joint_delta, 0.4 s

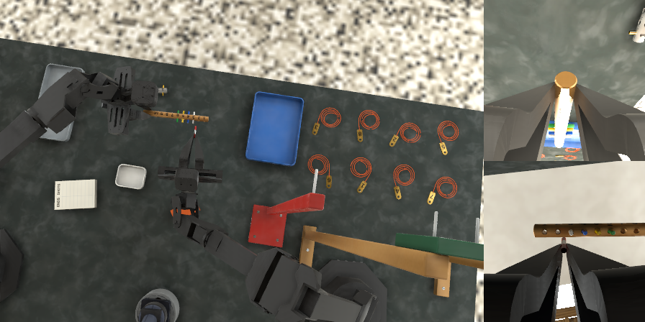R joints 68 36 98 -103 69 139, 427 -54 107, 99 3 -10, -3 100 6, 3. L joints 38 37 59 19 69 -56, 480 62 117, 3 -41 -91, 100 2 2, 13. Camera 247 -185 965, 16 1 -99, 9 -100 0

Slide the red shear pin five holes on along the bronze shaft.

R502500497503500494498 L500500500500500500495
